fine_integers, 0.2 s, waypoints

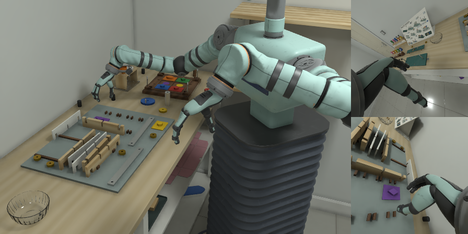R 502 -482 110, -1 0 -100, 99 14 -1, 46, tips 13 10 105, 18 69 105, 3 69 105. L 484 315 362, 0 0 -100, -100 0 0, 81, tips 13 10 103, 18 -89 104, 3 -90 105. Base. Camera 860 995 828, -38 -79 -48, -91 42 2
50197,-48235,10976,-20495,-23707,42,4606,1279,1011,10460,1790,6893,10535,307,6860,10486,48433,31507,36167,22227,-22194,-7,8060,1269,1030,10332,1783,-8901,10427,343,-8950,10525,0,0,0

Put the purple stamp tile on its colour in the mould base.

53054,-46368,9334,-19809,-24329,-43,4622,1278,977,10462,1787,6913,10536,312,6835,10481,48423,31518,36152,22213,-22186,6,8060,1269,1029,10332,1783,-8901,10427,343,-8950,10525,2,10,1
